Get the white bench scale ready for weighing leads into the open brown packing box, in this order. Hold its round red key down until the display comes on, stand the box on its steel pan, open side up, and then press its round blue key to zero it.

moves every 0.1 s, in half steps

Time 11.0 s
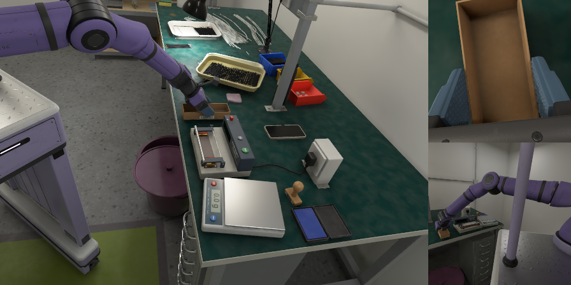C541 R514669488564576513520499402063e435566414

R497440497
R498424496
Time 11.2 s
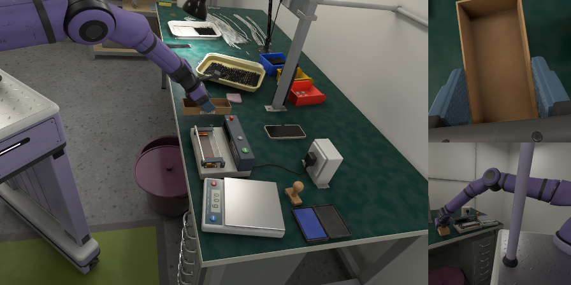C541 R514662488564576513520499402063e435561413

R498416493500502500500
R500418492
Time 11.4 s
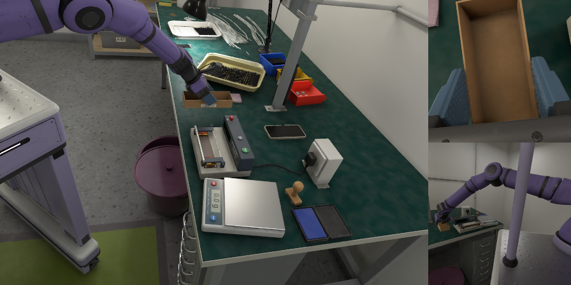C541 R515652487564575513520500402063e435554412

R501432490
R500454492
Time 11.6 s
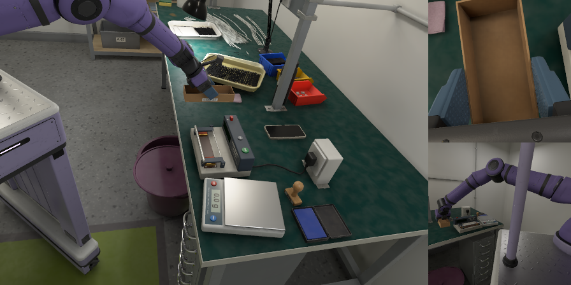C541 R515646486564576512519500402063e434548410

R498472496
R497486497
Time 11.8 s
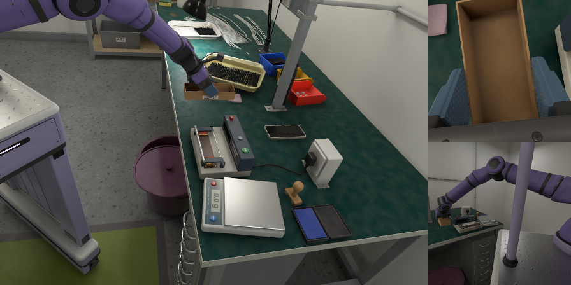C541 R515644486564576512520500402063e434546409

hold
hold
hold
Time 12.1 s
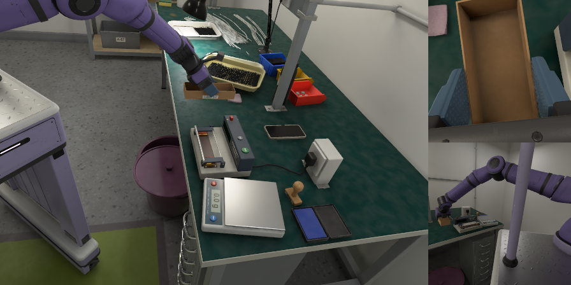C541 R515644486564576512519499402063e434545409

R500492489e505496489
R505486474501502499500e508488480
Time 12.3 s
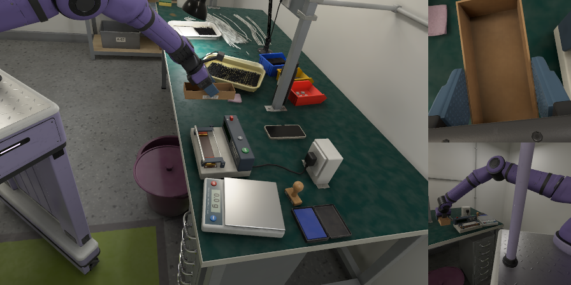C541 R515644485564576512519499402063e435545408

R514478453501504499500
R518476434500504500500
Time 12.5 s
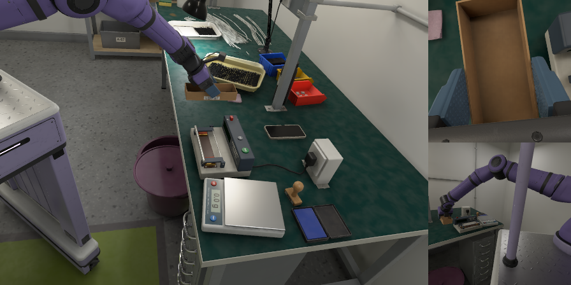C541 R517642480565575512518500402063e435542405

R524474413500504500500
R527476404500504500500
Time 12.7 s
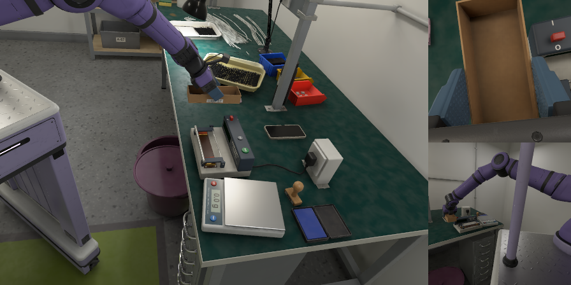C541 R520639471565575511516500401063e436537399

R531482397500506500500
R530490399500506500500
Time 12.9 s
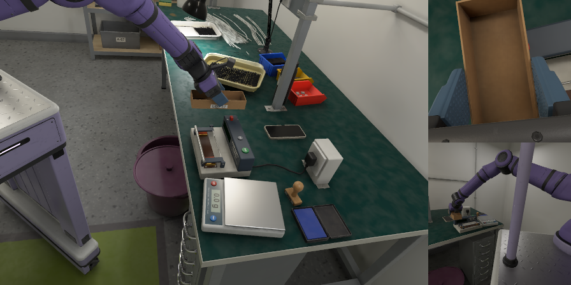C541 R524637460565575510514500401063e437533393

R531496397499506499500e513482443
R531498394499506499500
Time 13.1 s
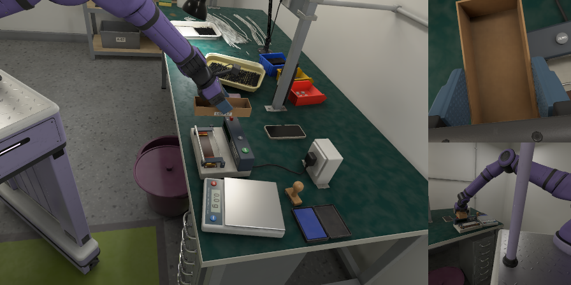C541 R527637449566575508512500401063e439531387

R531500397500506500500
R531500397500506500500
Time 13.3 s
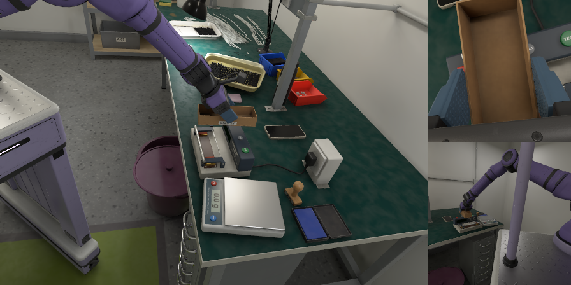C541 R531637437566575506510500400063e440530381

R530500399499506501500
R530498396500506500500
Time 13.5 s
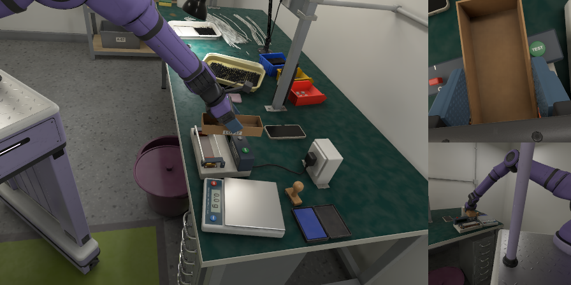C541 R535638426565575504507499400063e441529376

R531498397500506500500
R531500397500506500500e510502443
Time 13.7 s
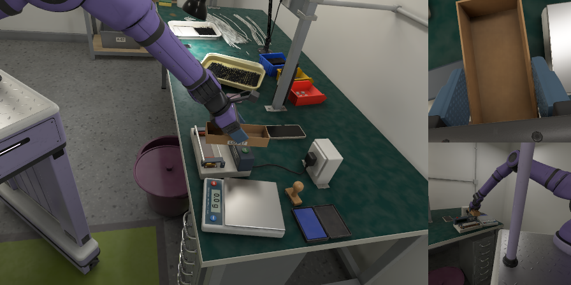C541 R539638415565576503505500400063e441528370

R532500396500506500500e510504440
R531500397
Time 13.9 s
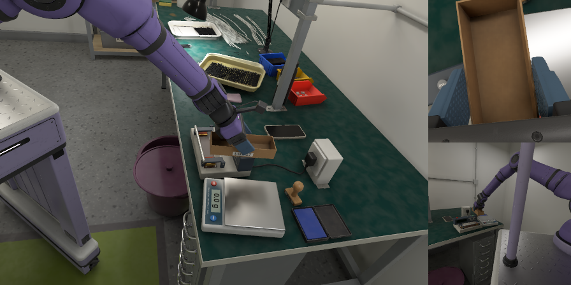C541 R542638403565576502503500400063e442529363

R530504402499504499500
R526514412499506499500
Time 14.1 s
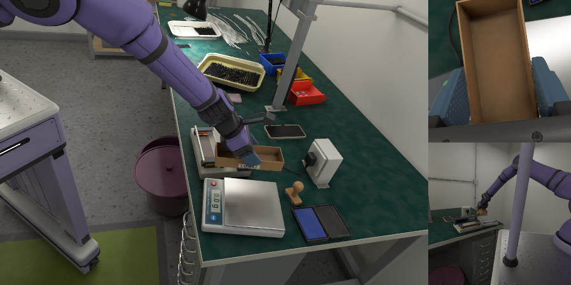C541 R546639392566575501502500400063e443530358

R522530422
R518544434500504500500
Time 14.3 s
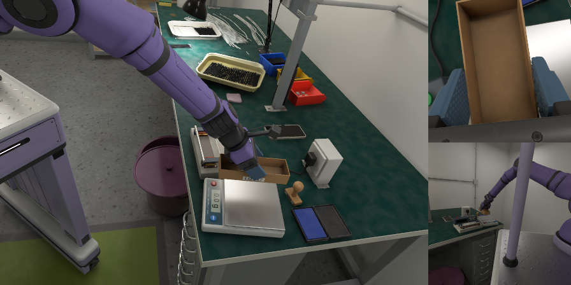C541 R549642383566575499500499400063e444533355

R514556453
R509560470
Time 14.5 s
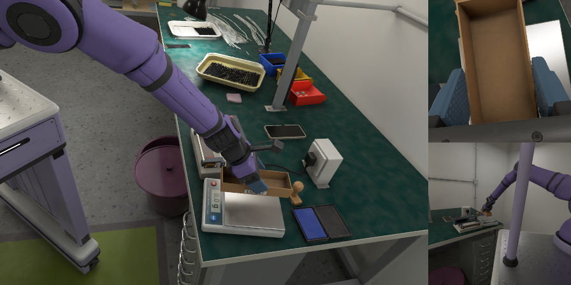C541 R551649378565576499499499400063e446538352

R504554482
R503544489
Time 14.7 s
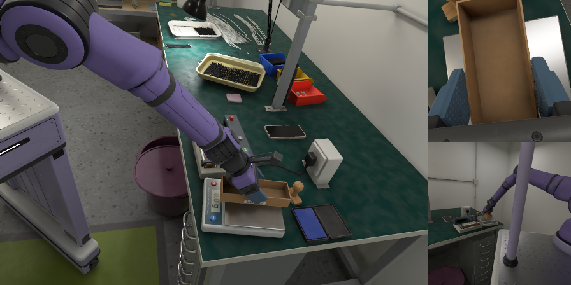C541 R551655376565576499499499400063e448543351

R500528494
R499516499
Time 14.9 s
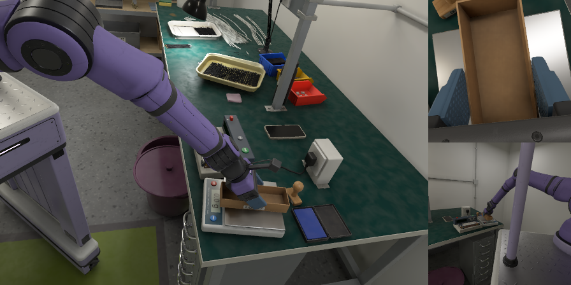C541 R552659375565576499499499400063e449547350

hold
R497500500
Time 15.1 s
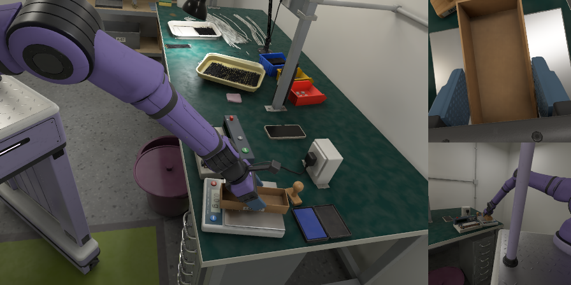C541 R552660375566575499499499400063e449548350

R497498500
hold
hold
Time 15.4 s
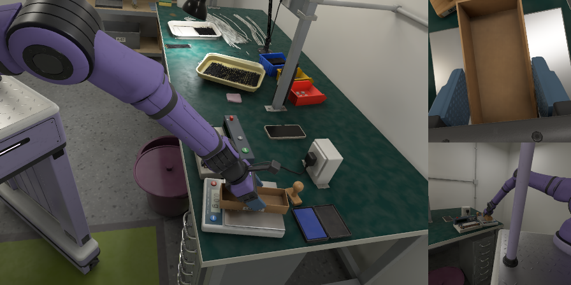C541 R552660375566575499499499400063e449548350

hold
R497498500501502499520
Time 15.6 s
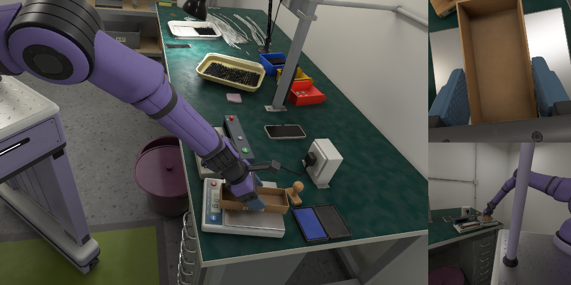C541 R552660375566575499499499400063e449548350

hold
R499498499500500500500
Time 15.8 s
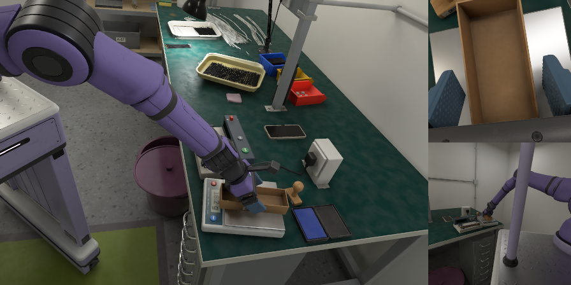C541 R552660375566575499498500400083e449548349

hold
R497492500
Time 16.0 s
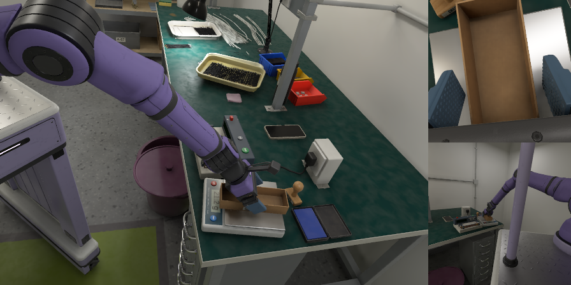C541 R552660375566575499498500400083e449548349

R494482500
R489466500e491472492
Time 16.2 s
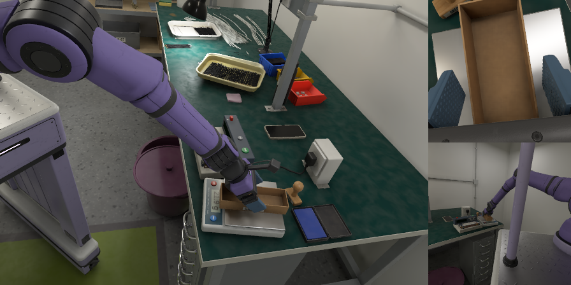C541 R551658375566575499498500400083e449546349

R483446500e486454489
R466442492
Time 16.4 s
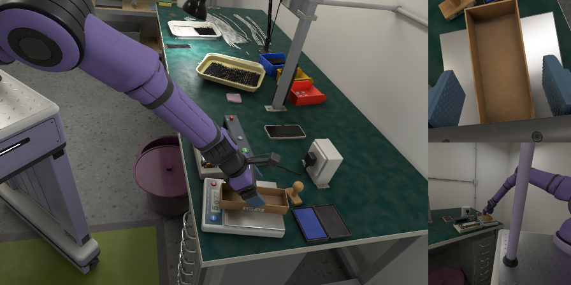C541 R549652375566575499498500400083e447541348

R443450479500498500500
R425464462
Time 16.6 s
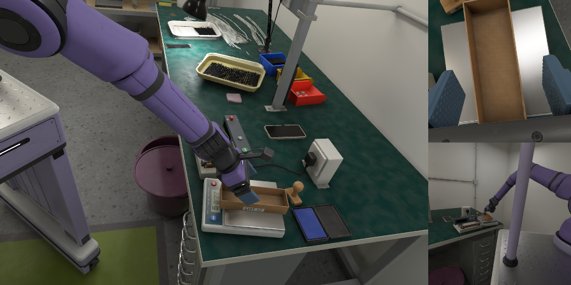C541 R542647371566575499499500400083e445534343

R417476457499496501500
R420486460
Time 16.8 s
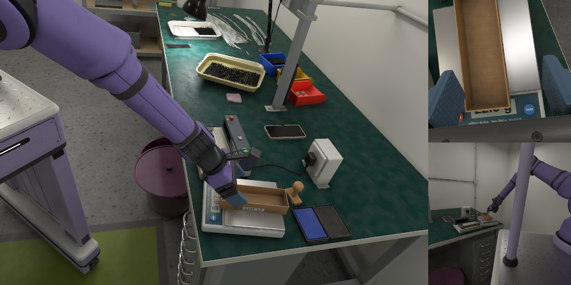C541 R533645367566575499500499400083e441528335

R430492464
R445494473501498501500
